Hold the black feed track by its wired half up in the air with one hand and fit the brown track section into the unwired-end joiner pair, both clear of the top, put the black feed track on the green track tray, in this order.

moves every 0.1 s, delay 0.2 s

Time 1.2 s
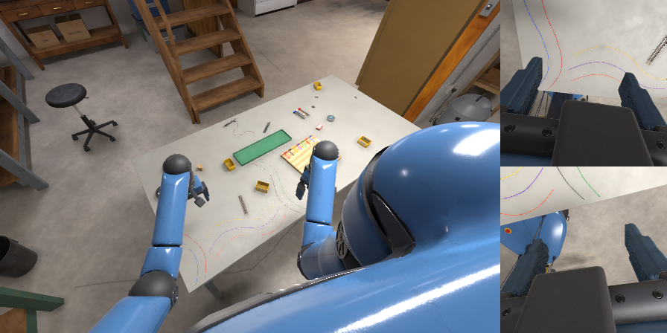C553 R558690360500600500586500551094e543655285 L447687344500600500586500551094e447640265

hold
R496502500
R489505500500501500495
R479510501500502500500
R468516502500503500492
R460520502500503500500
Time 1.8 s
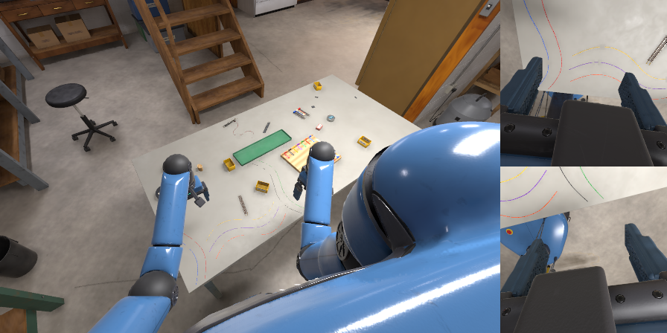C553 R554692361500600500587500550094e542655285 L447687344500600500586500551094e447640265

R456521501500503500495
R455522501500504501500
R456522502500504501496
R456522502500504501500
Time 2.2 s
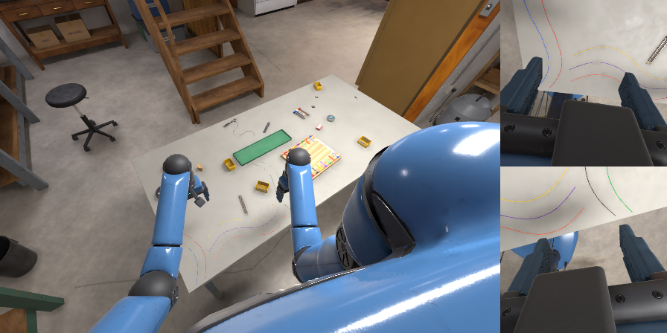C553 R537701361501600500589499546082e540655283 L447687344500600500586500551094e447640265

R456522502501504501497
R456521502501504500500
R455521503500504500496
R456521503500503501500
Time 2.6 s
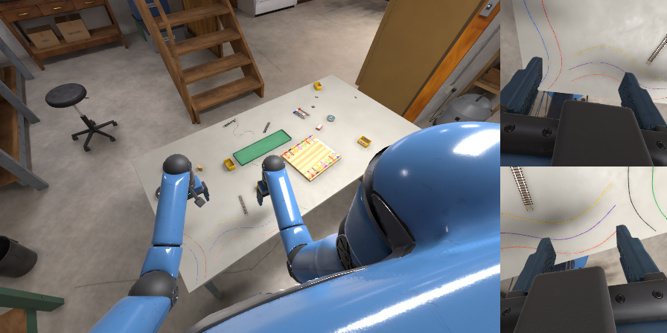C553 R517711362500600500592500540075e536655284 L447687344500600500586500551094e447640265

R458520502500503501500
R466516501500503501500
R477511502
R488506501501501501500
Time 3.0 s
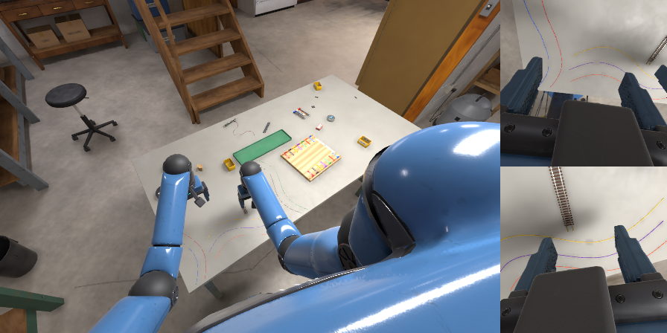C553 R498720363501600500594500535071e531653290 L448687344500600500586500551094e447640265

hold
R500499500
R500499500500500500500
R500500500500500500495
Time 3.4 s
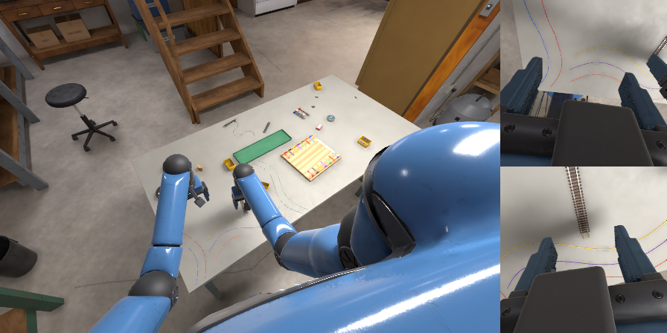C553 R494722363500600500594500534071e528652292 L447687344500600500586500551094e447640265

R499501502
R499503504500500500486
R498507507
R496511511500500500476
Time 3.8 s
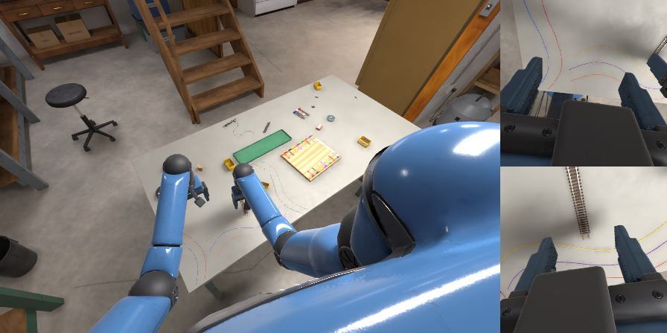C553 R493723364500600500594500534071e528652292 L447687344500600500586500551094e447640265

R495514514
R494515515500500500492
R494514514
R495513512
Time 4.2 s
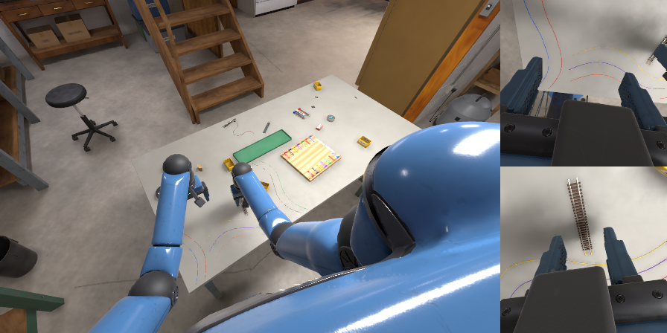C553 R492728369500600500594500534040e525650298 L447687344500600500586500551094e447640265

R497511508
R499509504
R500508501
R500507500500501500500
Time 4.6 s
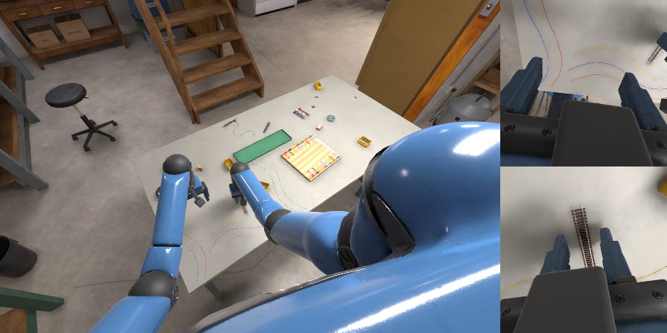C553 R490734374500600500594500534039e522646306 L448687344500600500586500551094e447640265

R499506500
R499504500
R500502500
hold
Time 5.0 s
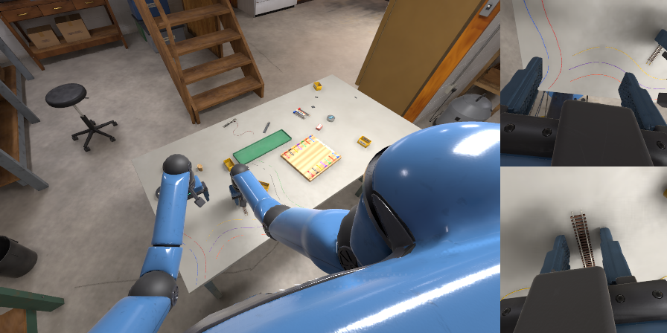C553 R489737374500600500594500533039e521645309 L447687344500600500586500551094e447640265

hold
R500500500500500500479
hold
hold
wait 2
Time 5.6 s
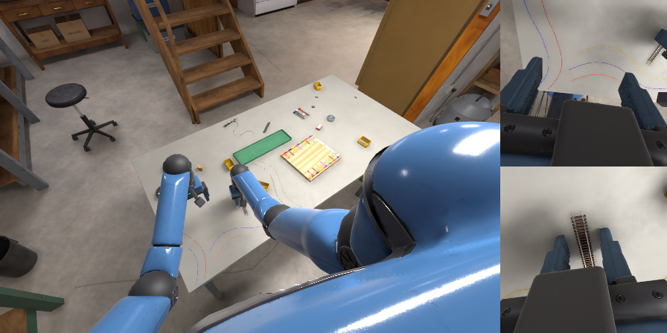C553 R489737374500600500594500533037e521644309 L447687344500600500586500551094e447640265

hold
R500500500500500500491
hold
hold
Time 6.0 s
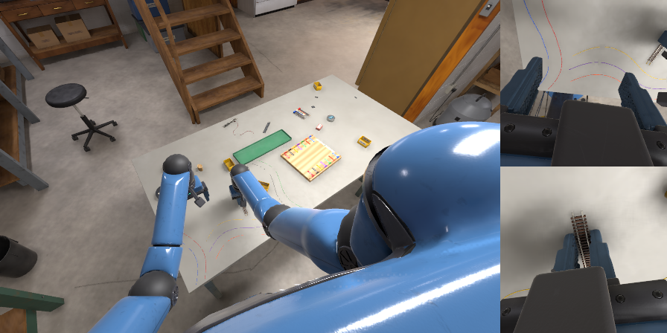C553 R489737374500600500594500533015e521644309 L447687344500600500586500551094e447640265

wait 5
R500498500
R500494500
R501486499
R501478499500499500500
R501471500500496500500
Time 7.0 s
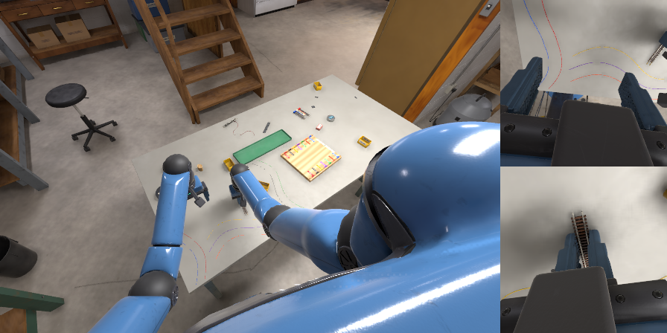C553 R490736374500600500594500533015e521645308 L447687344500600500586500551094e447640265

R501467499500492500500
R502467498500484500500
R504470497499476500500
R505471497499471500500
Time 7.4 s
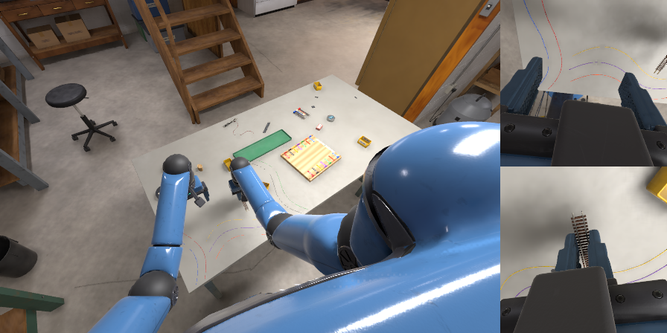C553 R490726374500600500593500537015e523648303 L447687344500600500586500551094e447640265

R505472497500469500500
R505472497500468500500
R505472496500468499500
R505472496500469499500
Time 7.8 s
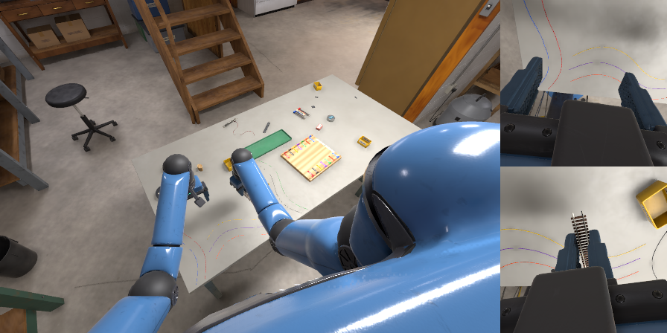C553 R492711373499600500568500573015e526649300 L447687344500600500586500551094e447640265

R505472496500469500500
R505473497499470500500
R505475497499472500500
R504481498500479500500
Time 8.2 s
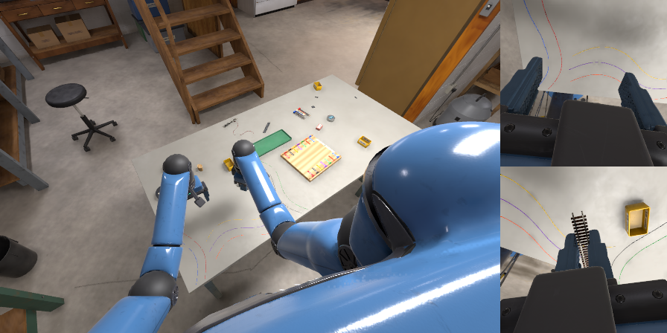C553 R494698371500600501526499596015e527650298 L447687344500600500586500551094e447640265

R502489499500487500500
R501495499500493500500
R500498500
hold
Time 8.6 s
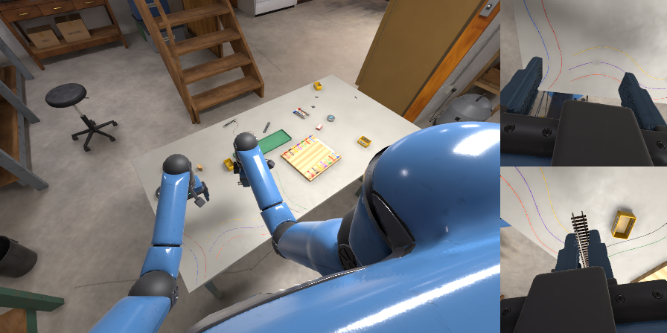C553 R496690370500600500494500600015e527650299 L447687344500600500586500551094e447640265

hold
hold
B499502497
B497506491
L500499499 B496510483
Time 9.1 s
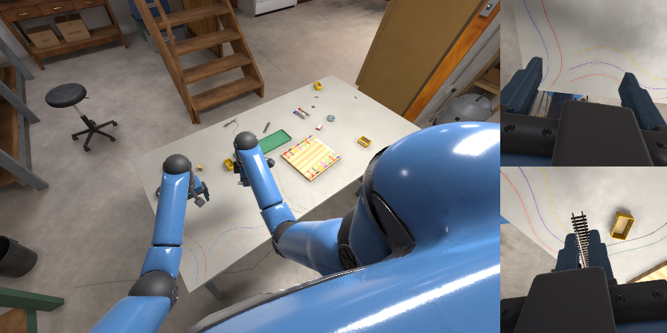C553 R496690370500600500492500600015e527650299 L447687344500600500586500551094e447640265

B494513477
B492517471
B490522465
B490526458
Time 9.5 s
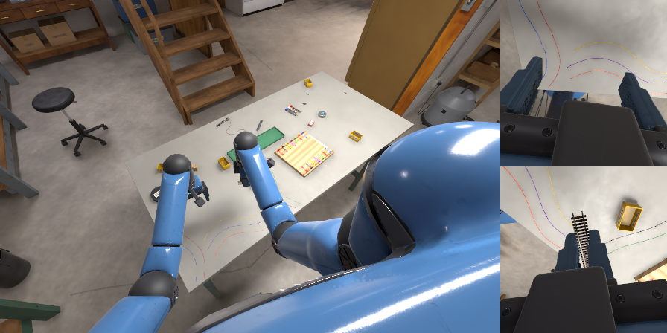C553 R496690370500600500492500600015e526650299 L447687344500600500586500551094e447640265

B488528452
B487531447
B486535443
B485538438
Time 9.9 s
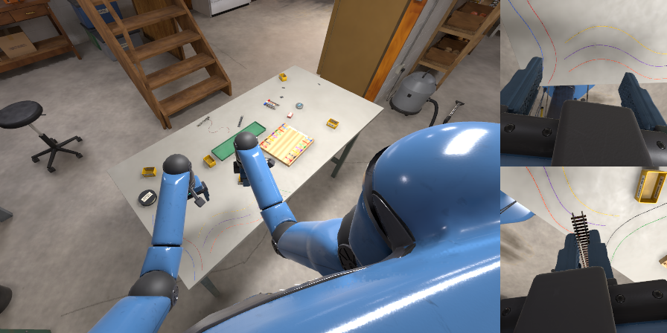C553 R496690370500600500492500600015e526650301 L448687344500600500586500551094e447640265

B484541433
B483543429
B482545426
B482546423
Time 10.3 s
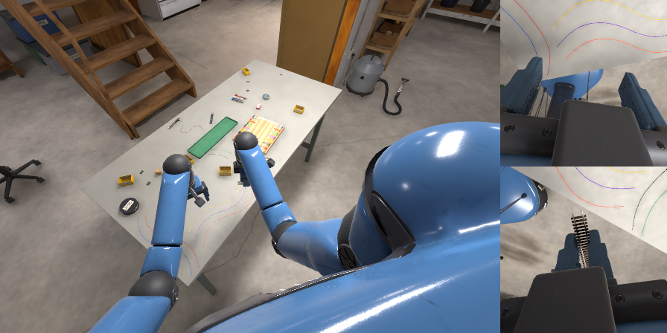C553 R496690370499600500492500600015e526650301 L447687344500600500586500551094e447640266

B482548421
B482549419
B481550417
B481551417
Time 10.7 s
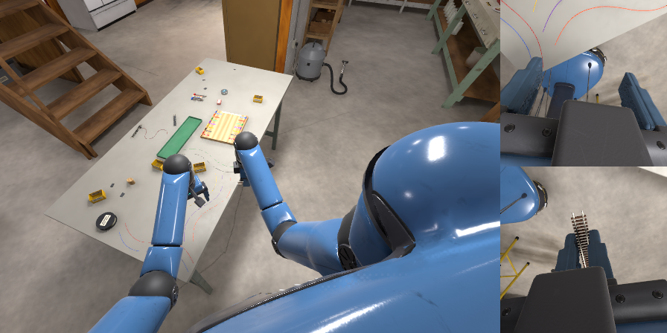C553 R496690370499600500492500600015e526650302 L447687344500600500586500551094e447640266

B481551417
B481550417
B481549418
B481548420
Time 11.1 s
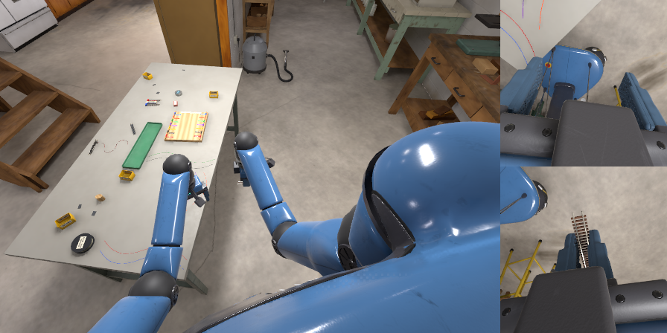C553 R496690370499600500492500600015e526650299 L447687344500600500586500551094e447640265

B482547422
B482546425
B483544428
B483541432
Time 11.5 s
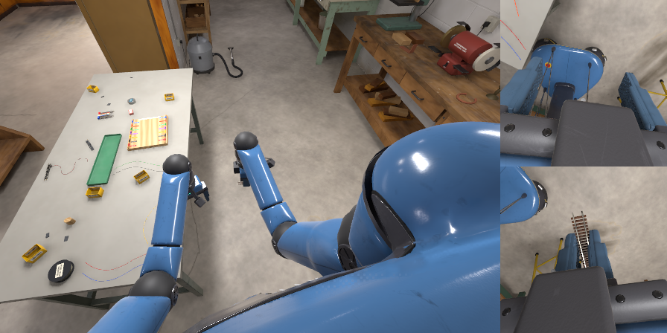C553 R496690370499600500492500600015e526650302 L447687344500600500586500551094e447640266

B484539436
B485536439
B487533444
B488530450
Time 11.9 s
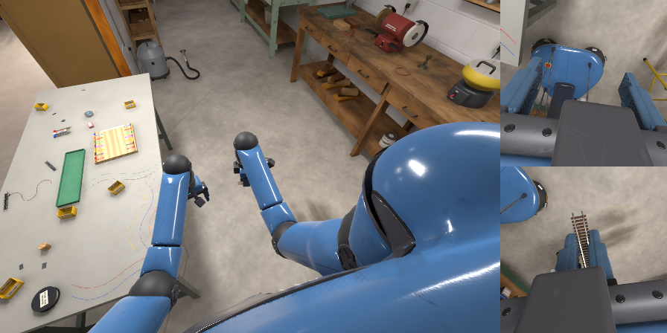C553 R496690370500600500492500600015e526650301 L447687344500600500586500551094e447640266

B489527456
B490523462
B491519468
B493515474
